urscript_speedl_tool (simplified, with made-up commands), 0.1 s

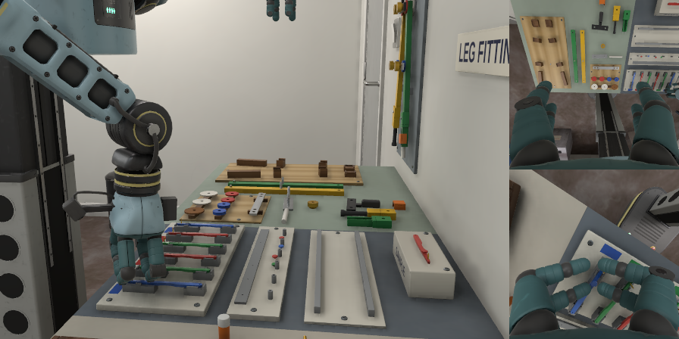R -168 303 614, -8 100 -3, -39 -1 92, 8, tips 19 -12 109, 19 12 109, -19 12 109, -19 -12 109. L 59 -93 1083, 0 100 0, -13 0 -99, 112, tips 19 66 131, 19 -66 131, -19 -66 131, -19 66 131. Base. Camera 316, 0 23 97, 100 1 0

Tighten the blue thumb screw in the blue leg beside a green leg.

right: speedl(in_tool([0.001, -0.020, 0.004, 0.12, 0.02, -1.10]), a=5)
right: rq_move(238)
right: set_thumb([0.000, 0.000, 0.000])
right: set_index([0.000, 0.000, 0.000])
right: set_middle([0.000, 0.000, 0.000])
right: set_ring([0.000, 0.000, 0.000])
left: speedl(in_tool([0.000, 0.000, 0.000, 0.00, 0.00, 0.00]), a=5)
left: rq_move(0)
left: set_thumb([0.000, 0.000, 0.000])
left: set_index([0.000, 0.000, 0.000])
left: set_middle([0.000, 0.000, 0.000])
left: set_ring([0.000, 0.000, 0.000])
set_base([0.000, 0.000, 0.00])
